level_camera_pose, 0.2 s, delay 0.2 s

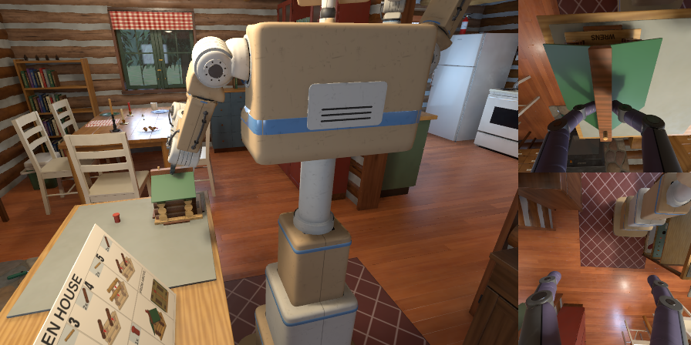R 468 91 1130, 0 100 0, -97 0 -24, 126, tips 0 -74 146, 0 74 147. L -351 441 1051, -25 97 -6, 24 0 -97, 15, tips 0 15 145, 0 -17 146. Base. Camera 635, 0 40 92, 100 1 0
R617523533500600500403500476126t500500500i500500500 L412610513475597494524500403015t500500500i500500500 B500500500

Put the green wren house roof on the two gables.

L412613512474596494524500403001t500479489i500533482
